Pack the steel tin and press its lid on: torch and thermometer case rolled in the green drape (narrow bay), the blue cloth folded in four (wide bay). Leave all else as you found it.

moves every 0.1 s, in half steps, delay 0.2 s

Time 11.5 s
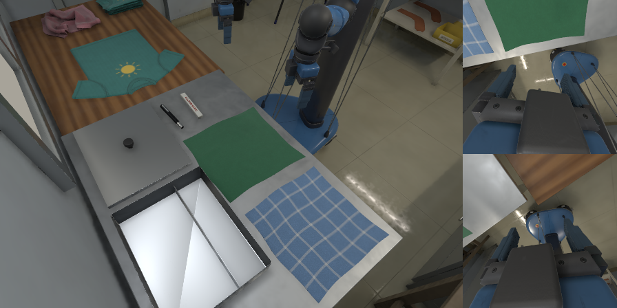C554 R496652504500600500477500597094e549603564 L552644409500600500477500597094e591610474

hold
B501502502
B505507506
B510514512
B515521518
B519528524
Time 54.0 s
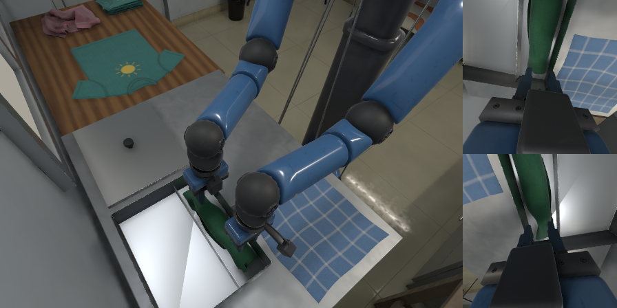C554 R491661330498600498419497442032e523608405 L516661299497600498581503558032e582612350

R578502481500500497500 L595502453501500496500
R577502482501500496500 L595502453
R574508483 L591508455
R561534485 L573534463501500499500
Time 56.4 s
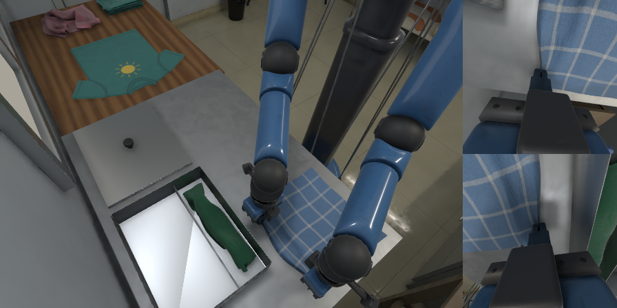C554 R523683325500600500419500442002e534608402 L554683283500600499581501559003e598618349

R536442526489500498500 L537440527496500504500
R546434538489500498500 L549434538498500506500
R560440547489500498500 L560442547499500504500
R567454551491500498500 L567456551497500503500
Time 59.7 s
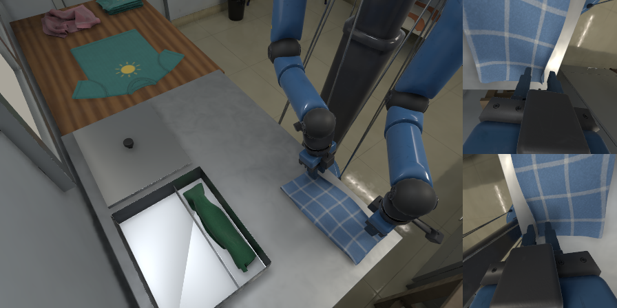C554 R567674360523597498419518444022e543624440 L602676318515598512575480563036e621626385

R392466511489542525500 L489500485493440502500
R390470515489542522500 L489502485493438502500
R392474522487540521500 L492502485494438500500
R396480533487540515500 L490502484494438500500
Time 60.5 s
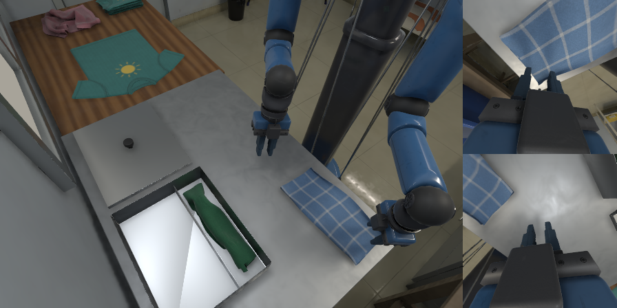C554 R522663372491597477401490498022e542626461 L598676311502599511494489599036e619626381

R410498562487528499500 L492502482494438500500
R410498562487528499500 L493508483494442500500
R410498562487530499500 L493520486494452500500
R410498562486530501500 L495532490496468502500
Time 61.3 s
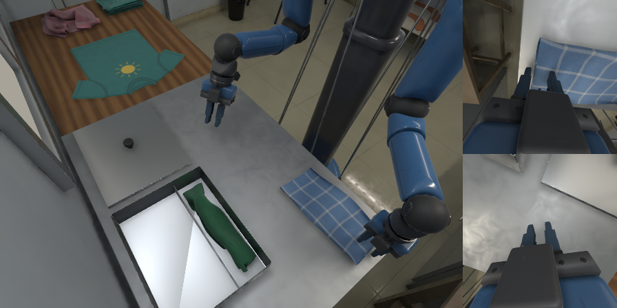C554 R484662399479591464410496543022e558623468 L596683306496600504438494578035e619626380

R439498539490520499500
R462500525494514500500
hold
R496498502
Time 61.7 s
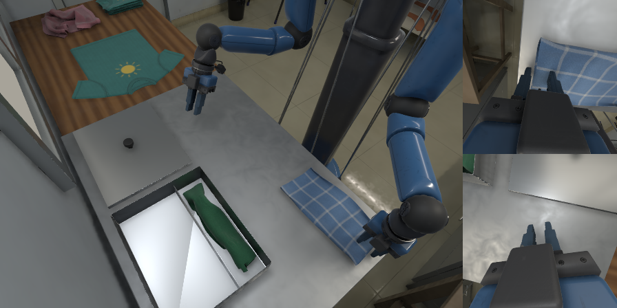C554 R470661409474588460417501556022e558624463 L596683306497600504438495578035e619626380

hold
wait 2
R500500497
R501498496
hold
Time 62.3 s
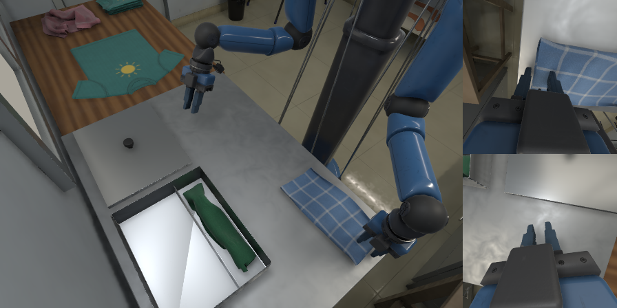C554 R470661409474588461417500556022e558624462 L596683306497600504438495578035e619626380

R500498497
hold
hold
L497506503500500500465
L495506506
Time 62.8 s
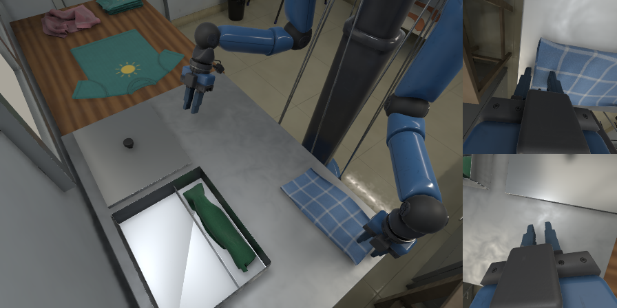C554 R470661408474588461417500556022e557624462 L596683306497600504438495578035e619626380

L494506510501502501500
L494506510
L495506509
L495506506
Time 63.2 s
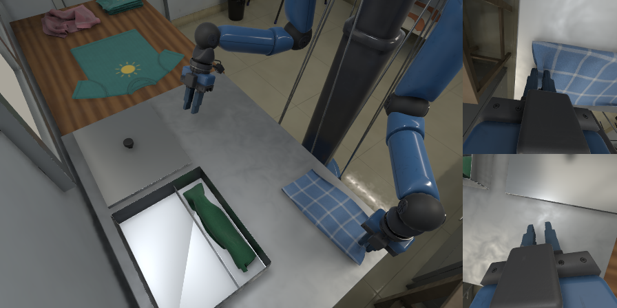C554 R470661408474588461417500556022e557624462 L594683308497600504438495579007e619626382

hold
L499506504
hold
hold
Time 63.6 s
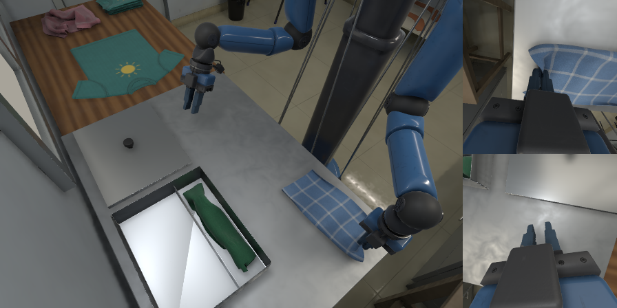C554 R470661408474588461417500556022e557624462 L594683308497600504438495578007e619626382

L500502503500470500500
L501498501500448500500
L500496500500490500500
L500496500500544500500
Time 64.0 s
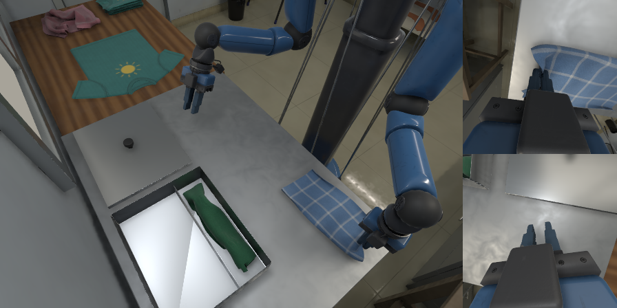C554 R470661408474588461417500556022e557624462 L594683308496600503424495565007e620626383

L500496500500568500500
L500498500500562500500
L500498500500512500500
L500498500500462500500
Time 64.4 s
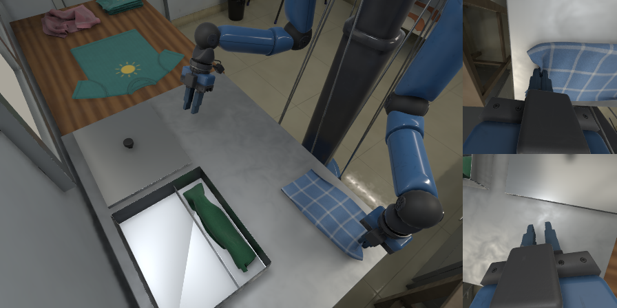C554 R470661408474588461417500556022e557624462 L594682308497600504455495589005e619626382

L500500500500462500500
hold
hold
hold
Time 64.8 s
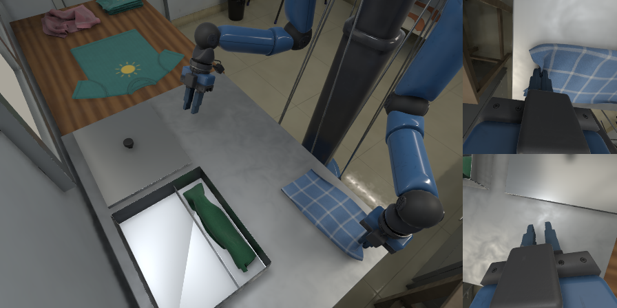C554 R470661408474588461417500556022e557624462 L594682308497600504439495579005e619626382

L492476512496498502500
L483452522490496502500
L473436537486498501500
L462432549483498501500
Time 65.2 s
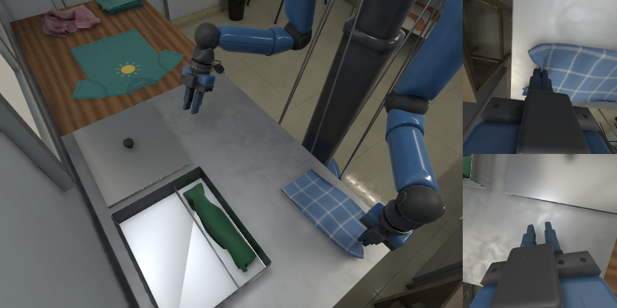C554 R470661408474588461417500556022e557624462 L592677311496600500438497578005e621626386

L454438558483498501500
L446452564483500498500
L442470569484500494500
L441486573485500492500
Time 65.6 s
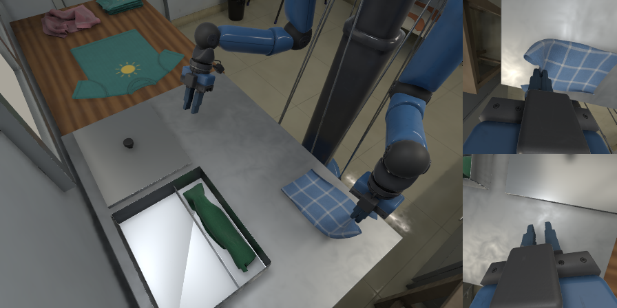C554 R470661408474588461417500556022e557624462 L582664323497599487437508577005e628624394

L441506573487500491500
L443526570489500488500
L446542564492500485500
L451550558495498485500
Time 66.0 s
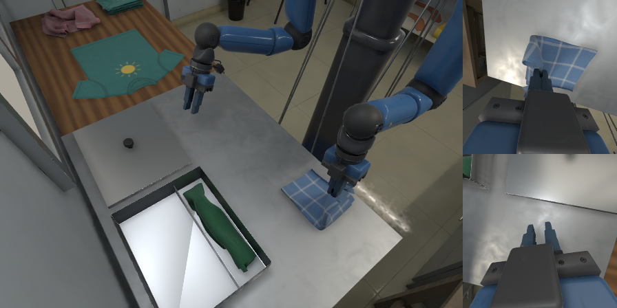C554 R470661408474588461417500556022e557624462 L569664339504597476438521575005e636624390

L459552546496498486500
L468552536496498486500
L476548530499498489500
L483538522499498492500
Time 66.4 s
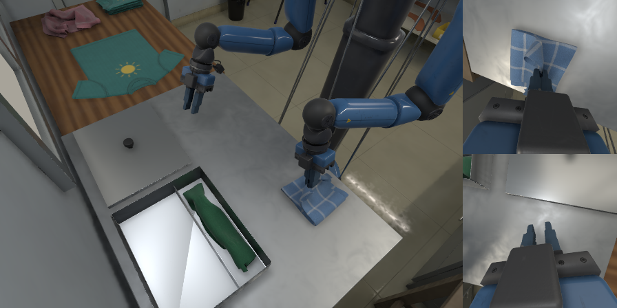C554 R470661408474588461417500556022e557624462 L561675349516595472440532573005e629625383

L491522510
hold
L500500500500500500500
hold
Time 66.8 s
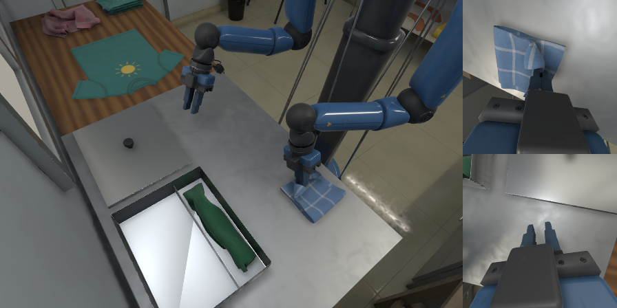C554 R470661408474588461417500556022e557624462 L558681352520594472441534573005e625626382

L500500500500500500533
hold
hold
hold
L500498500
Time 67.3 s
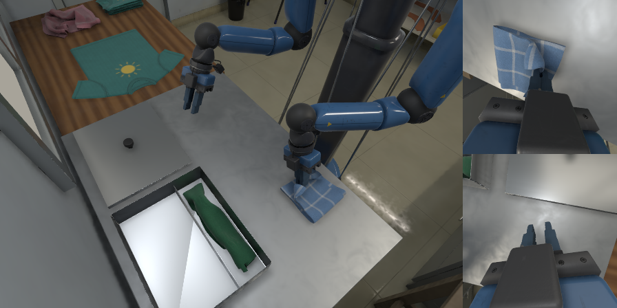C554 R470661408474588461417500556022e557624462 L558681352520594472441534573019e625626382

hold
L500500500
L500482500504502501500
L503464500510504506500
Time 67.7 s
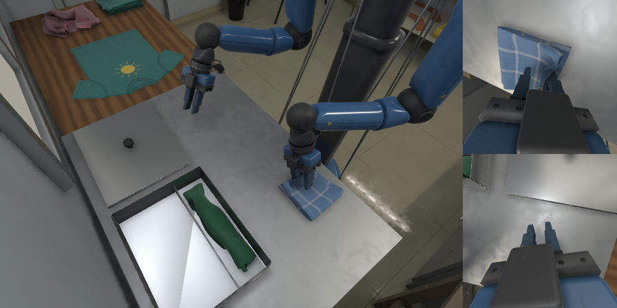C554 R470661408474588461417500556022e557624462 L558680352520594472440534573038e625626382

L515466486516502512500
L529478467521502516500
L540490452524502518500
L545498446524500518500
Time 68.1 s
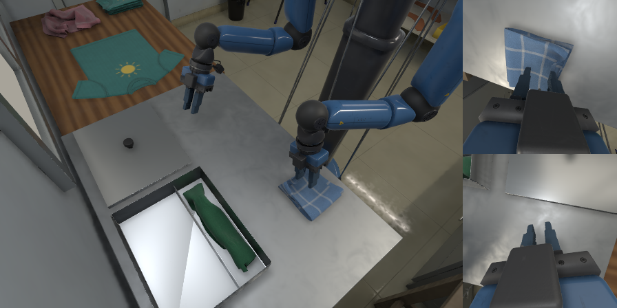C554 R470661408474588461417500556022e557624462 L561674349511598483440520577038e630625384

L546504445525500517500
L545510449524500516500
L529524464515500510500
L513538482506500505500
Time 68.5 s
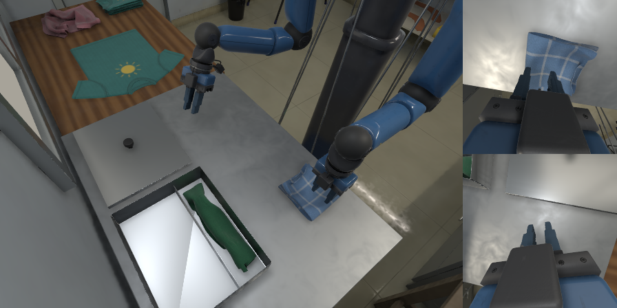C554 R470661408474588461417500556022e557624462 L571675337497600503439496579038e629625391

L505542494501500501500
L501536499
L500520500
L500506500
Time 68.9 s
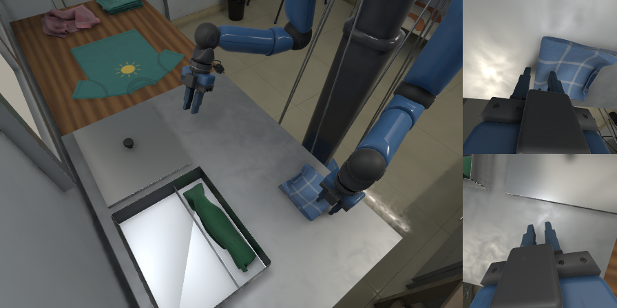C554 R470661408474588461417500556022e557624462 L573683335495600506439492579038e628625391

hold
hold
L497506503501500501463
L495506506
L492506509
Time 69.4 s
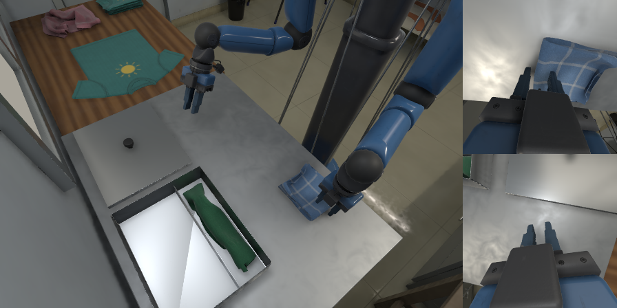C554 R470661408474588461417500556022e557624462 L573683335495600506439493579038e628625391

L492506512
L495506509
L495508506
L496508504
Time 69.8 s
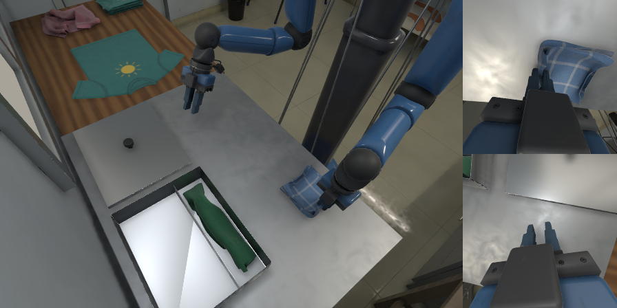C554 R470661408474588461417500556022e557624462 L571683336495600506439492579009e629625391

hold
hold
L500502503500468500500
L500500503500448500500
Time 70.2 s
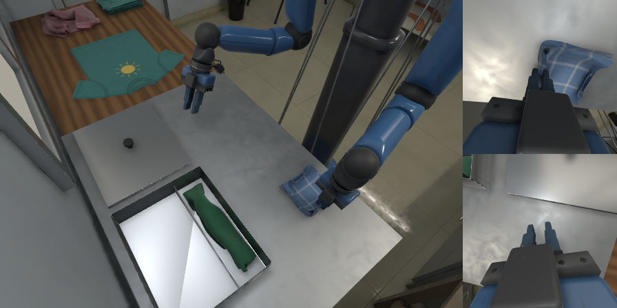C554 R470661408474588461417500556022e557624462 L571683337494600506439492579010e629625391

L499498501500490500500
L501496501501542499500
L501496501500568497500
L500498500499562499500
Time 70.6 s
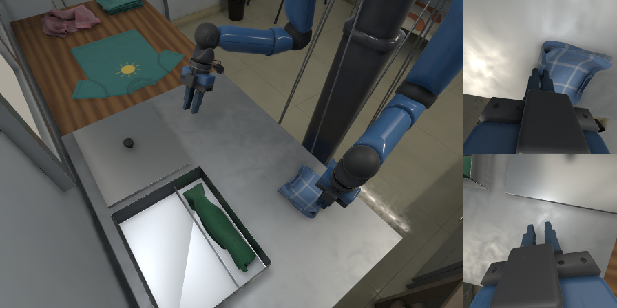C554 R470661408474588461417500556022e557624462 L571682337494600506435492576009e629625392

L499498499500510500500
L500498500500460500500
L500500500500462500500
hold
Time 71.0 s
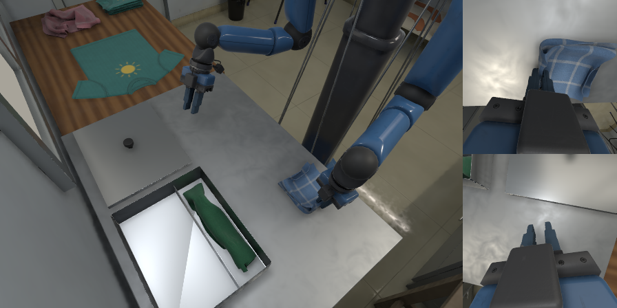C554 R470661408474588461417500556022e557624462 L571682337496600506444492582009e629625391

L500500500
hold
R500500500500500500538 L499494501
L495472506496502502500
L488446511490506502500
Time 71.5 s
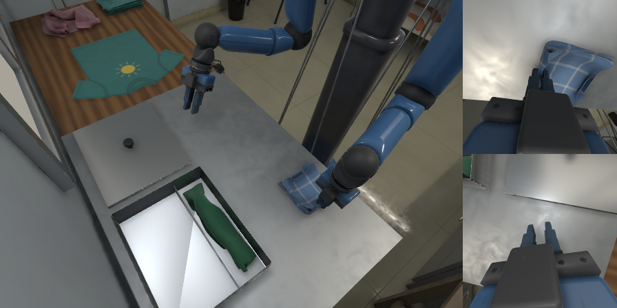C554 R470661408474588461417500556022e557624462 L571682337495600506439492579009e629625391

L475422513486512504500
L464410511483520504500
L448414499482530505500
L432426483482540505500
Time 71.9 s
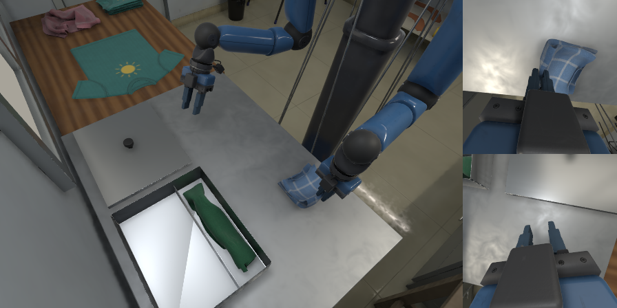C554 R470661408474588461417500556049e557624462 L567668339493600498445498583009e631625390

L425440474483546504500
L423448469483548504500
L423450469483550504500
L424450471483550504500
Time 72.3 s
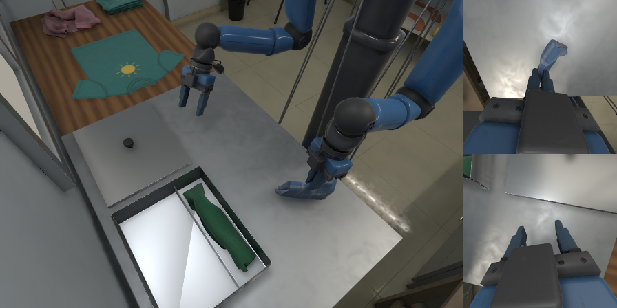C554 R470661408474588461417500556060e557624462 L552653335487598487473509596009e620626381

L424450471483548504500
R496500499 L423452469483548504500
R478500491 L416456466480548504500
R455498484 L407462460480546504500
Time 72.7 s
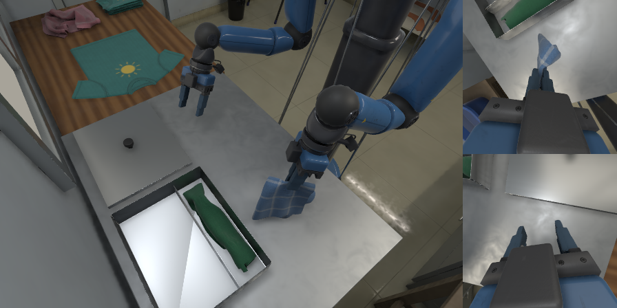C554 R470661408474588461417500556060e557624462 L535642329479596481510521597009e606625373

R433498476 L401474458483540504500
R417498470 L398486455485534502500
R412496467 L398498453483528501500
R412494467 L399506451485524502500
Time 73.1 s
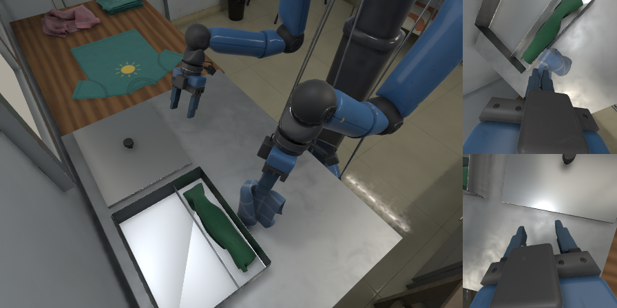C554 R459661404474588461417500556060e543626456 L515635320470593477540534585009e591620365

R412494467 L401508452486522501500
R412496467 L403508452486522501500
R417502467 L402510451485522502500
R424510468 L401512452485522502500
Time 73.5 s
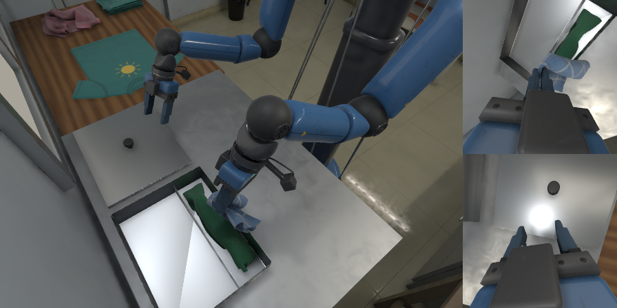C554 R439660397474588461417501556060e524624448 L492636309466590473555543572008e576612358

R444528469 L401510452485522502500
R466542472 L406508455487520502500
R482544478 L425506464490516502500
R490536484 L447504475493512502500
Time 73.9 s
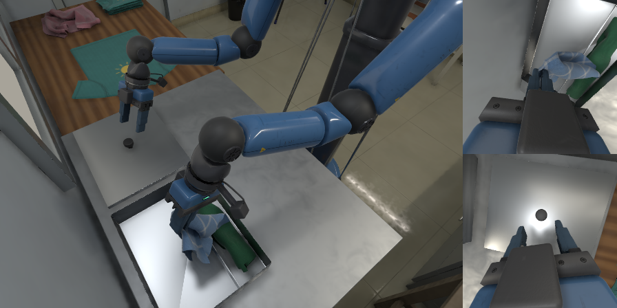C554 R424665390474588461417501556060e512620443 L470639298460587470566550556008e562599351

R497520492 L474504487496506502500
hold
R501500501
hold
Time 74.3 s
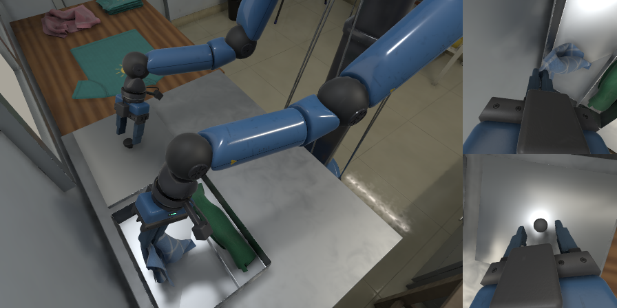C554 R421671387474588461417500556060e510619442 L460640294457585469570553548007e556593349

hold
hold
hold
R500498503
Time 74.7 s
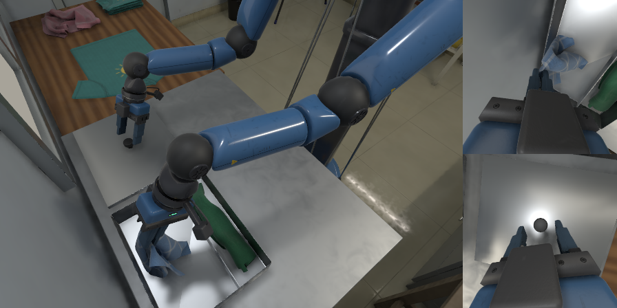C554 R422671387474588461417500556060e510619442 L460640294457585469569553549007e557593349

hold
hold
hold
hold
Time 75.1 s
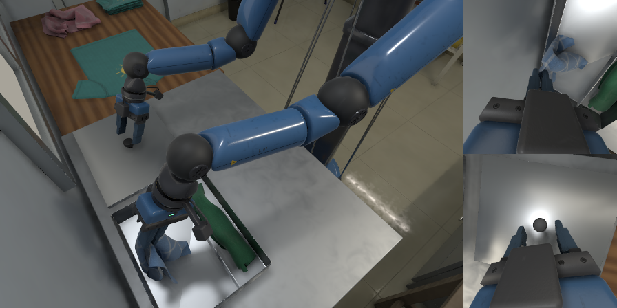C554 R422671387474588461417500556060e510619442 L460640294457585469569553549007e557593349

hold
hold
L500498500
hold
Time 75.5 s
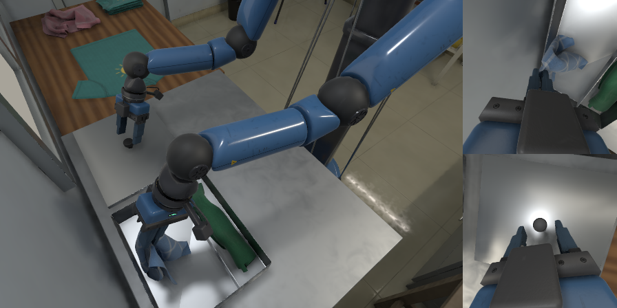C554 R422671387474588461417500556060e510619442 L460640294457585469569553549007e557593349

hold
hold
hold
hold
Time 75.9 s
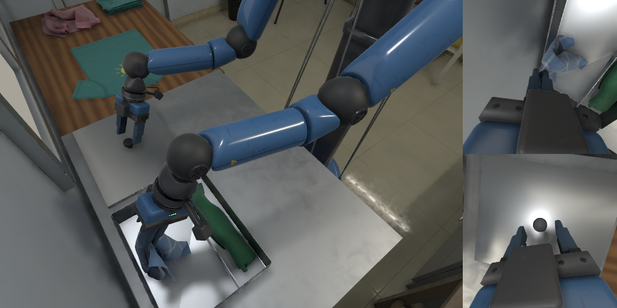C554 R422671387474588461417500556060e510619442 L460639294457585469569553549007e556593349

R505486507500500500472 L503474503500498503500
R511470512 L507444504500494506500
R521466513503494500500 L509420505501492508500
R532468509506488500500 L510408506501492508500
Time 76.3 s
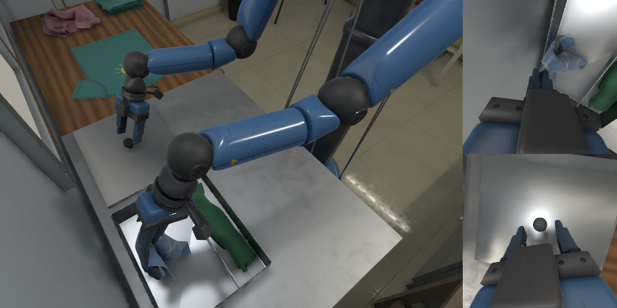C554 R422669388474588461417500556060e511620443 L460636294456584468568554550007e557594349

R544470507507484501500 L512404508502490510500
R554474502509478502500 L516404509502488510500
R562484493511472502500 L528410517507484514500
R564494487514468502500 L543420524511478518500
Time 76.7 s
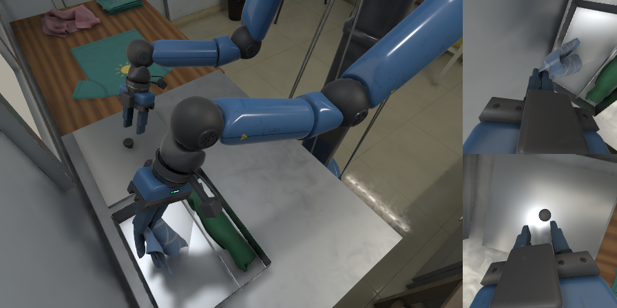C554 R430662390477590462412497548032e517622444 L463616295453581466560558555008e558595350

R567500487514466502500 L559442533516470522500
R569498486514466502500 L571466541520464523500
R569498486514468502500 L576486543523464523500
R567498487514468502500 L576496543524464524500
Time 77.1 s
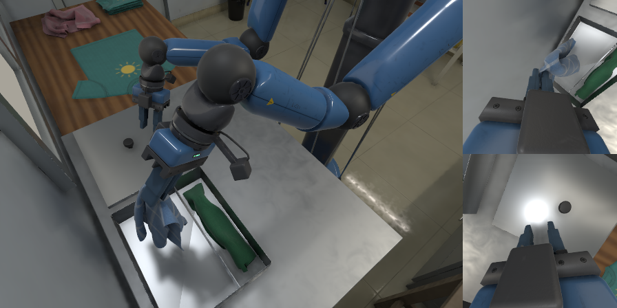C554 R444661387484593467403492524032e523623445 L474600302448577463540560570008e564602353

R567500487516466500500 L576500543525464522500
R567498487516466500500 L576500543525464522500
R567498487514466502500 L576500543525464522500
R567498487514466502500 L578502545524464524500
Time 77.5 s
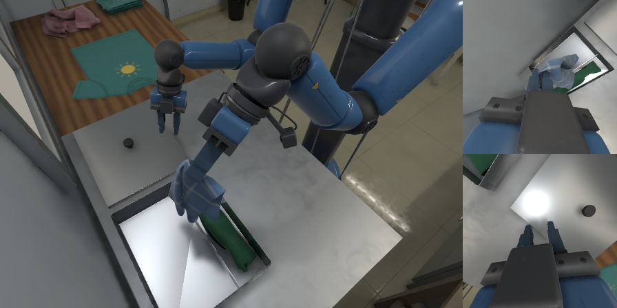C554 R459660384490596475401489498032e528624445 L490599311444574462508550586008e576612360

R567498487514468502500 L576500543523464523500
R566498489514468502500 L578502542524464521500
R563498489514466502500 L576510543525464520500
R562498488514468502500 L572520542527464518500
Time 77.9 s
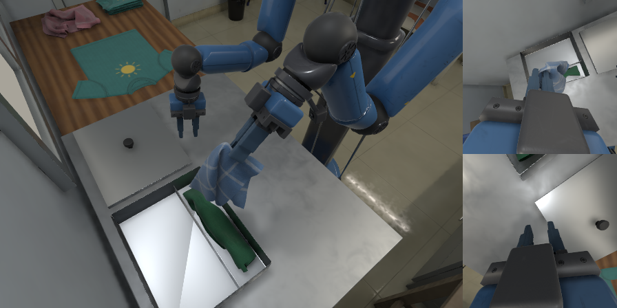C554 R474660382493598484405489472032e532625446 L507598321442571460476532591008e589620367

R557498489513472501500 L563532537526466515500
R548498491510476501500 L554540532526472510500
R538498493507480501500 L543540527522478506500
R531500495506484500500 L532534521516484503500
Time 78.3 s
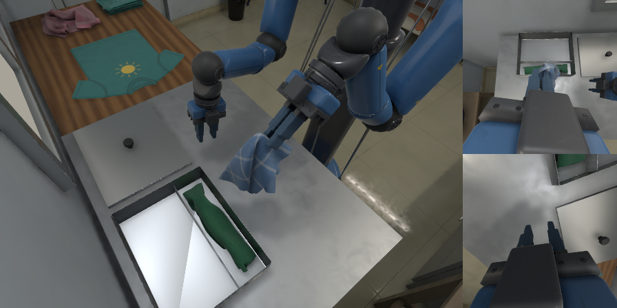C554 R487660379494600492414491450032e535625446 L523603330443571459450510586008e603624374

R517500496 L518520510509490502500
R504500498503498500500 L504506504
hold
hold
